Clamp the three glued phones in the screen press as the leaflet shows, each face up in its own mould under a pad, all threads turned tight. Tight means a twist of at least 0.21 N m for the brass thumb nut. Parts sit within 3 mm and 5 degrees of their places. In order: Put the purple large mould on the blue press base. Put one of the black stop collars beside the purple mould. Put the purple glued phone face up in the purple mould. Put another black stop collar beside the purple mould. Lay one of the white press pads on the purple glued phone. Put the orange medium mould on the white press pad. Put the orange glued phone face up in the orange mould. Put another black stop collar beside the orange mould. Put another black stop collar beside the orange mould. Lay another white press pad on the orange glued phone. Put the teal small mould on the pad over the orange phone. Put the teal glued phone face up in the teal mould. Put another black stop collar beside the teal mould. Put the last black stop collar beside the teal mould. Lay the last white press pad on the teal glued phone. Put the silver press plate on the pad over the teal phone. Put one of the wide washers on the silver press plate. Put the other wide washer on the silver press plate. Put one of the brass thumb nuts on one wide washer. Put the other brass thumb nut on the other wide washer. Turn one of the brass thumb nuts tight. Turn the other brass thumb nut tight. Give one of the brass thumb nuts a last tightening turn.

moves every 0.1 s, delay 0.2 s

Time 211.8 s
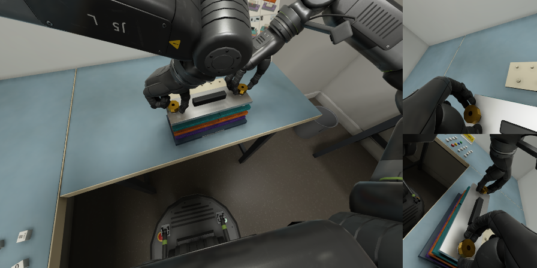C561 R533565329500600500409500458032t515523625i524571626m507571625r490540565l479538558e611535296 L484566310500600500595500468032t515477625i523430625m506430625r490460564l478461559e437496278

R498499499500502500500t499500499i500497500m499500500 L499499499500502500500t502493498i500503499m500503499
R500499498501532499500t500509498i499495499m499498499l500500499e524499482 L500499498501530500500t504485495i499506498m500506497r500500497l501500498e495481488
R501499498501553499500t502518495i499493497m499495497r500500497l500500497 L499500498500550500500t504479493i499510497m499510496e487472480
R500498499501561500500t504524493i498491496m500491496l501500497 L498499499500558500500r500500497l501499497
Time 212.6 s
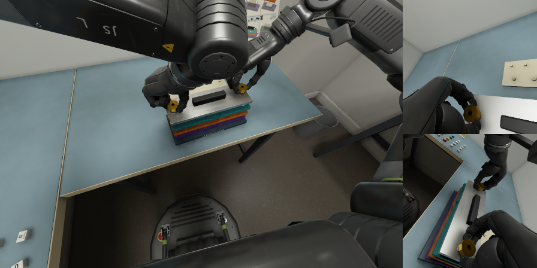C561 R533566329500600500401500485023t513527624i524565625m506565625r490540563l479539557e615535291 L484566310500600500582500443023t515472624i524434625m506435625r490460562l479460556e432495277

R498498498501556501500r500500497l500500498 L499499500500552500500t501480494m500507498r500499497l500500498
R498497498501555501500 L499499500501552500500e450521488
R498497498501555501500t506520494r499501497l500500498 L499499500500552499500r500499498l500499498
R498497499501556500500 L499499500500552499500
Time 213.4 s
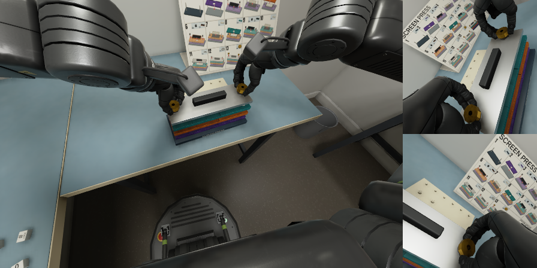C561 R533566329500600499475501597023t515527624i523565626m506565625r490541557l479540552e616527288 L484566310499600500460499408023t515473624i524434625m506435625r490459557l478459552e398509268

R498497499501531499500t501499500i500502500m500501500 L499499500500529499500t500501500i500498500m500498500e491528505
R499497499501514499500t502499500i500502500m500501500 L500499499500513499500t500501500i500498500m500497500
Rt500497500i500504500m500502500 L500499498t500503500i500497500m500496500
Rt500496500i500504500m500504500r499500502l500500502 Li500497500
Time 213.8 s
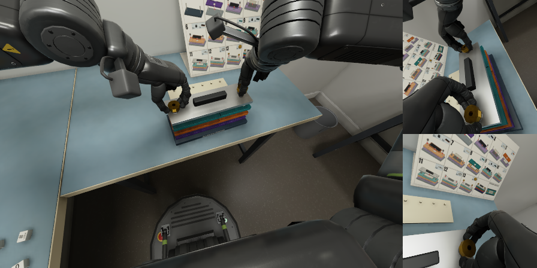C561 R533566329500600500534500594027t514525624i524567626m506568625r491540558l479540553e604519297 L485566310500600500417500444027t515475624i524432625m506433625r490459558l478460553e392520268

Rt501497500r499501505l501498503 Li500499500r500500501
Rt501499500m500502500 Li500499500m500499500r500500502l500500503
R499500499500495500500r500500503l501499503 L499500499500495500500
R500500499500479500500r500500502 L500499499500479501500r499500504l500500503
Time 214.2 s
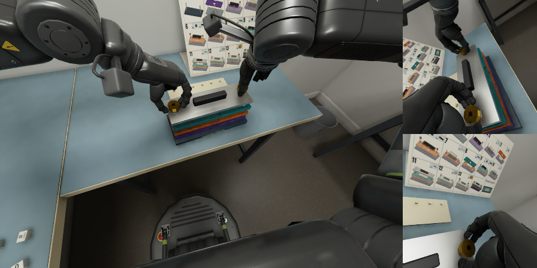C561 R533565329500600500536500593034t514522624i524571626m506571625r490540560l479539555e602518298 L485566310501600500416500446033t515478624i524429625m506429625r490459558l478460553e391522268

R501499499500462500500r500500502 L500499499500462501500r500500504l500500503
R502498499500451500500r500500502l500500501 L501498498500451501500l501500502
R501499498500448500500r500500502e537522470 L501499499501448500500r500500502l501500502e529464505
R500499499500446500500l500500501 L500499500501446500500r500500502
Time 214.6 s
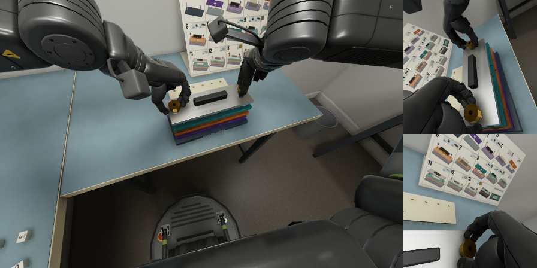C561 R533565329500600500514500599035t515522624i524572626m506572625r490540564l479538558e609522294 L485566310500600499431499428034t515478624i524429625m506429625r490459562l478460557e393517267

R500499500500445500500l500501501 L500499500501445500500
R500499500500444500500 L500498499500444500500r500500502l500501501
R500499500500445501500 L500499499500444500500e554475514
R499499499500446501500 L499499499500445500500
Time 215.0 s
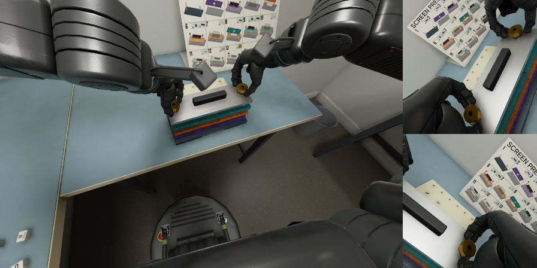C561 R533565329501600499449501586035t515522624i524572626m506572625r490540566l479538559e620529285 L484566310500600500491500400034t515478624i524429625m506429625r490459565l479460559e405504271

R499499499500444501500 L499499499500443500500
R499499499500439500500 L499499498500440500500
R499499500500437500500 L499500499500438501500e551495509
R499499499500436500500t500502500i500497500m500498500 L500499499500437501500t500498500i500501500m500501500
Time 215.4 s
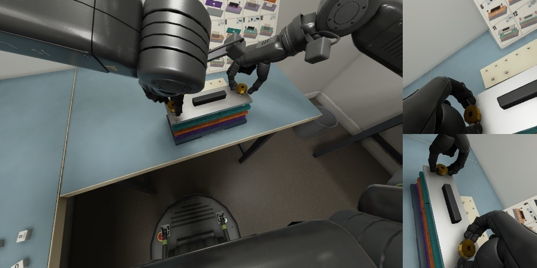C561 R533566329501600499405501532035t515522624i524572626m506572625r490540566l479539559e620534285 L484566310500600500558500419034t515478624i524429625m506429625r490459566l478461560e423497276

R499499498500436501500t500505500i500493500m500495500 L500498499500437500500t500495500i500504500m500504500e530520518
R499498498500438501500t500505500 L500498498500439500500t500495500e516533523
R498498499500456500500t500505500i500493500m500495500 L499500498500456500500t500495500i500504500m500505500
Rt500499500i500498500m500495500 Lt500501500i500504500m500505500
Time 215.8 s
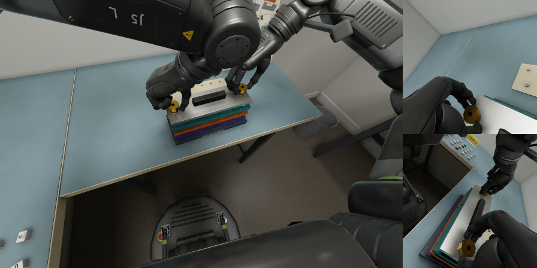C561 R533566329500600500412500453031t515524624i524569626m506570625r490540566l479539559e609536297 L484566310500600500599500487031t515476624i524430625m506430625r490459566l478461560e439498280

R500499498501511499500i500498499m500495500 L499499498501512500500i500504500m501500500
R501499498501537500500m500495500 L500499498500540499500t501500500i500505500m500499500e493484490
R501499499501554500500t500509499i500494499m500498499 L500499499500557499500t500494499i499501500m500502499e483480486
R500499499501560500500t502517496i499491498m500495497r500500497l500501498 L499499500500563500500t501487497i499505498m500506498r500500498l501499498
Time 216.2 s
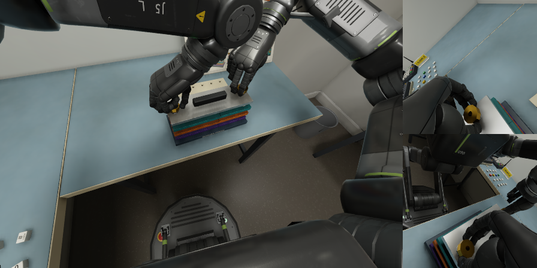C561 R533565329500600500433500426026t515523625i524565626m506564626r490540566l479539559e603536302 L484566310500600500598500520027t515476625i524434625m506434626r490459566l478461560e441504283

R500499500500562500500t503524493i498489497m500491495l501500497 L499500500500564500500t501481495i498508497m500509497r500500497e463494489
R499499500500561500500m500489495r500500497l501500497 L499499500500563500500t501480494i499511496m500510496l501500497
R499498499501559501500t505521494i498489497r500500497l501500498 L499499499500560499500i499510497r500500497l500500497
R499498499501557501500r500500497l500500498e514492480 L499499499500559499500t502480494r500500497
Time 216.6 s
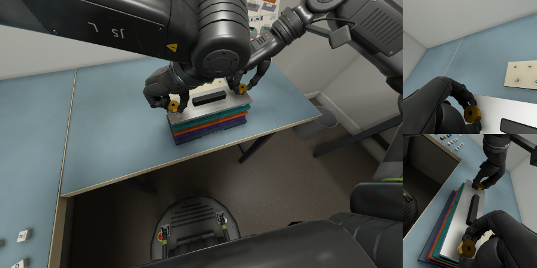C561 R533566329501600500401501488024t514526624i524564626m506565626r490540564l479540557e616536291 L484566310500600500585500447024t515473624i524434625m506435625r490459565l479460558e432499279

R499498499501555501500r500500497l500500498 L500499499500557499500t502482495i499509498m499508498r500500497l500500498
R499498499500554500500 L500499499501557500500t501486496i499507498m499506498r500500497l501499498e447522485
R499498499501555500500i498488496r500500497l500501498 L500499499501557500500l501499498
R499498499501555500500 L499499499500557500500r500499497l500499498
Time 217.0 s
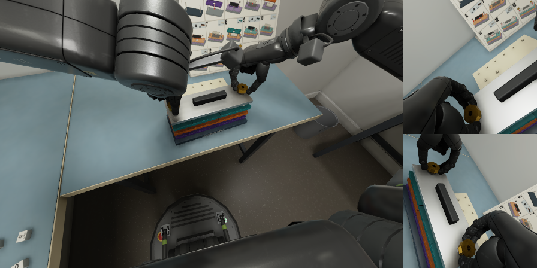C561 R533566329500600500424500565023t515526624i524564626m507565626r490540560l479539554e621533283 L484566310500600499515499401023t515473624i524435625m506435625r490460561l479460555e408505273

R499498499501555500500 L499499499500557500500l500500498
R499498499500553500500r499501498l500501498 L499499499500555499500
R499498499500549500500t504519495i498490497m499490496r500501499e463476529 L500499499500552499500i499507498r499499499l500499499e484522496
R499498498500534500500t502509498i499495499m499495498l500500499 L500499499500536499500t500494499i500503499m500502499l500499500e491525502
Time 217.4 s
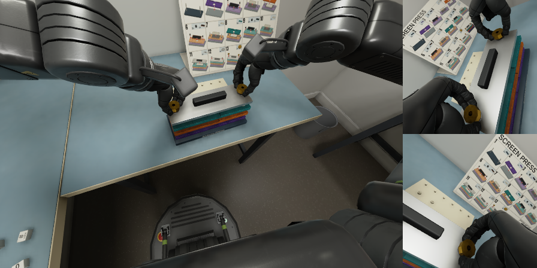C561 R533566329500600500483500599023t515526624i524564626m507565626r491540558l479540553e613527292 L484566310499600500446499416023t515473624i524435625m506435625r491459558l479459552e393517269

R499497498500514499500t501500500i500501500m500501500r500499501l500499501 L500499499501515499500t500501500i500499500m500499500r500500501l500500501
R499498498500489499500t500499500i500501500r500499501 L499499499501488500500
R499498498500468499500t500498500i500502500m501501500 L499499498500467501500t500501500i500498500m500498500
R500499498500455500500t500498500i500502500m500502500 L500499498500453501500t500502500i500498500m500498500
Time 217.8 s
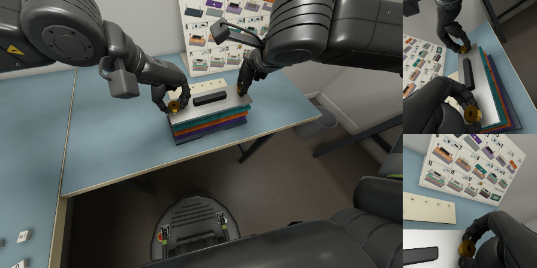C561 R533566329500600500520500598025t514525625i524564626m506566626r491540557l478541552e607523296 L485566310501600500418500443025t515475624i524434625m506435625r490458557l478459552e391523269

R501499498500448500500t500496500i500503500m500503500 L501499498500446500500t500504500i500497500m500496500
R500499499500445500500t500497500i499507499m500505499r500500503l500500503 L500499500501442500500t500503500
R500499500500444500500t501499500i499505499m500504499r500500504e520515479 L499499500501440500500t500501500
R500500500500444500500m500502500r500500506 L500499500501440500500i500499500m500499500r500501502l500500501
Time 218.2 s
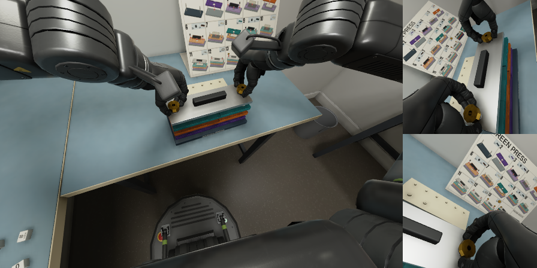C561 R533566329500600500463500593032t514522625i524568626m507570626r491540558l478540552e619531286 L484566310500600499464499407032t515478624i524431625m506431625r490459558l478459553e399511271

R500499500500444500500i500499500r500501504l500500502 L500499499500441500500m500499500r500500503l501502503e559474516
R500499499500444500500i500499500m500499500r500501503 L499499499500441501500r500500504
R499499499500442500500r500500502l500500502 L499498499500440501500i500499500r500500504l501502503
R499500499500442500500 L499499498500439501500m501499500r499500503l500500502e555483505
